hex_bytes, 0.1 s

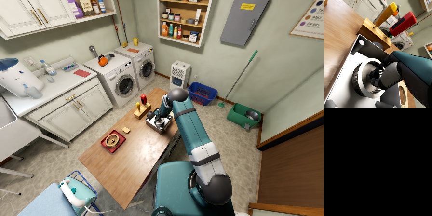R -28 879 577, 14 99 -1, -50 8 86, 11, tips 14 28 123, 16 65 125, 7 43 67. Base. Camera 955, 0 78 63, 100 0 0

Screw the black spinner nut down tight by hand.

7F67FF7FC7EE9659EBFFF80D7FD8008008008008008017E9800800800
